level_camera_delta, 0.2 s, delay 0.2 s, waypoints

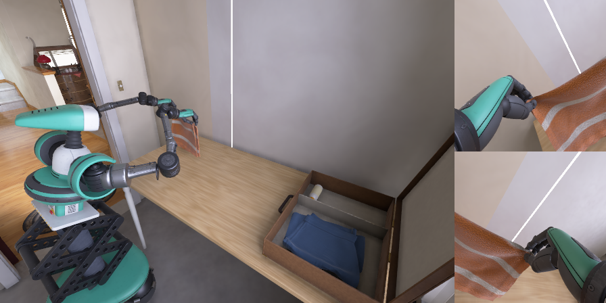R -216 512 1227, 33 89 31, 72 -45 53, 0, tips 18 44 122, 22 61 127, 3 58 126, -13 51 122, -27 52 109. L -371 513 1421, 39 89 23, -69 45 -57, 0, tips 20 -48 121, 16 -62 126, 4 -53 124, -12 -51 122, -28 -53 110. Base. Camera 785, -1 50 86, 100 1 0

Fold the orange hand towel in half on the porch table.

R537484529499500503499t502527485i497477491m501490495r500500500l500501500 L537483530498499502500t500476486i504524491m500507496r500500500l500500500 B500500500
